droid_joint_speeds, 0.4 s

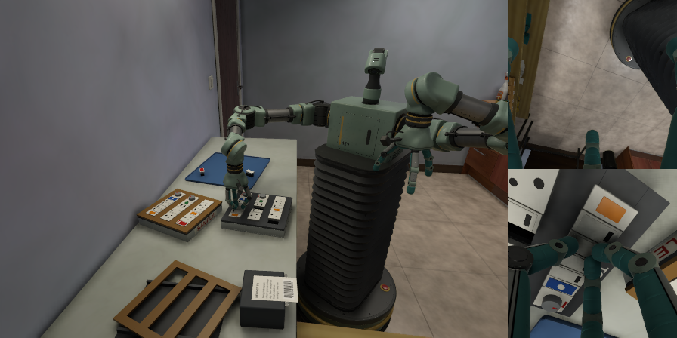R joints 93 35 -101 82 -116 97 -105, 569 -224 64, 0 0 -100, 52 -86 0, 11, tips 0 -24 146, 7 4 147, -7 4 147. L joints 117 58 -82 120 -114 138 -74, 357 280 294, 0 0 -100, 0 -100 0, 142, tips 0 82 147, 71 -41 147, -71 -41 147. Torso joints 324. Base. Camera 1161 496 658, -62 -65 -43, -72 70 -1

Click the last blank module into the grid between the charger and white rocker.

[0.18, 0.50, -0.01, 0.63, -0.04, 0.13, 0.29, 0.92, 0.000, 0.003, 0.000, 0.000, 0.000, 0.000, 0.000, 0.000, 0.000, 0.01, 0.01, 0.02, 0.03, 0.01, 0.00, 0.02, 0.00, 0.000, 0.000, 0.000, 0.000, 0.000, 0.000, 0.000, 0.000, 0.000, 0.001, 0.000, 0.000, 0.000]
